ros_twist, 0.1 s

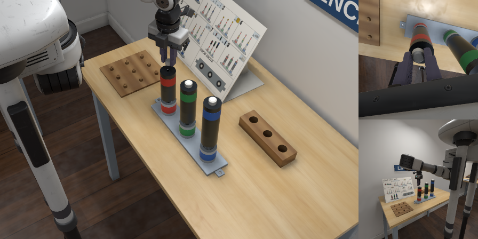R 586 51 229, 0 0 -100, 42 -91 -1, 21. Base. Camera 67 -784 1074, 37 55 -75, 83 -55 0

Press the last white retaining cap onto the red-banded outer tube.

twist: {linear: {x: 0.000, y: 0.000, z: 0.000}, angular: {x: 0.00, y: 0.00, z: 0.00}}
gripper: {position: 0.000}
cmd_vel: {linear: {x: 0.000, y: 0.000}, angular: {z: 0.00}}
